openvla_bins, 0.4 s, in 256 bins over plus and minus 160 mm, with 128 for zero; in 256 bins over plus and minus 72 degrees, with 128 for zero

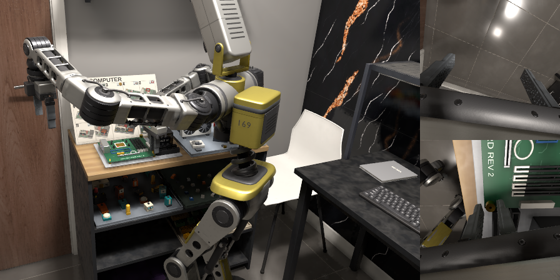R -238 39 1686, -8 91 42, -63 -37 69, 23. L -497 -68 1187, -7 91 42, 61 37 -70, 110. Base. Camera 798, 7 -91 -41

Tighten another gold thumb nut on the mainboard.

128 128 128 128 127 128 41 128 128 128 128 128 128 255 128 128 128
